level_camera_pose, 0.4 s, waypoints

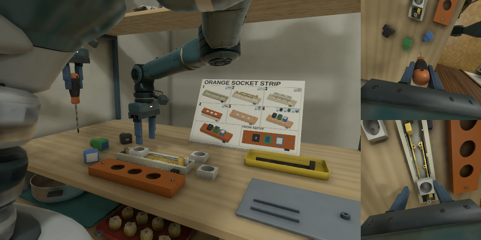R -113 206 700, 1 100 -1, -45 0 -89, 62. L -352 36 730, 2 100 0, -40 0 -92, 33. Base. Camera 281, 0 20 98, 100 -1 0
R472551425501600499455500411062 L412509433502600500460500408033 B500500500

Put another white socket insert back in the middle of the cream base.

R513552425500600500455500411062 L412509432501600500460500408000
